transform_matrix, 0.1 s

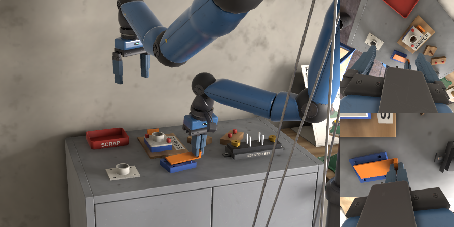R 477 -89 940, 15 -5 -99, -25 -97 1, 7. L 668 12 1158, 0 0 -100, 0 -100 0, 94. Base. Camera -636 1055 1639, 69 -64 -34, -68 -74 0
right matrix: 0.956 -0.254 0.146 0.477 -0.249 -0.967 -0.050 -0.089 0.154 0.011 -0.988 0.940; gripper: 0.007
left matrix: 1.000 0.000 0.000 0.668 0.000 -1.000 0.001 0.012 0.000 -0.001 -1.000 1.158; gripper: 0.094
base: 0.000 0.000 0.000

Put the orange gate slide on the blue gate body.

right matrix: 0.956 -0.254 0.146 0.478 -0.249 -0.967 -0.048 -0.086 0.153 0.009 -0.988 0.935; gripper: 0.000
left matrix: 1.000 0.000 0.000 0.668 0.000 -1.000 0.000 0.012 0.000 0.000 -1.000 1.158
